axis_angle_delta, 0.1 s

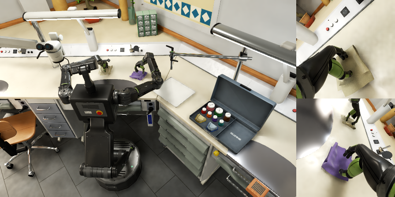R 568 -257 56, 0 0 -100, 39 92 0, 48, tips 15 15 124, 24 78 125, 7 78 125, -10 40 66, -21 39 60. L 662 116 17, 2 0 -100, -100 -1 -2, 49, tips 15 -15 125, 24 -79 126, 6 -79 125, -10 -40 66, -22 -39 59. Base. Camera -938 -536 1235, 69 10 -71, 8 -99 -6

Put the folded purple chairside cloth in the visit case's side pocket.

right position: 0.0 0.0 0.0; gripper: 4.9; thumb: 0.0 0.0 0.0; index: 0.0 0.0 0.0; middle: 0.0 0.0 0.1; ring: 0.0 0.0 0.0; little: 0.0 0.0 0.0
left position: 0.0 0.0 -0.2; rotation: 0.10 -0.83 -0.55 0.2; gripper: 3.4; thumb: 0.1 -1.2 -0.2; index: -0.1 0.6 -0.1; middle: 0.0 0.6 -0.1; ring: 0.0 0.0 -0.3; little: 0.1 0.0 -0.2
base: 0.0 0.0 0.0
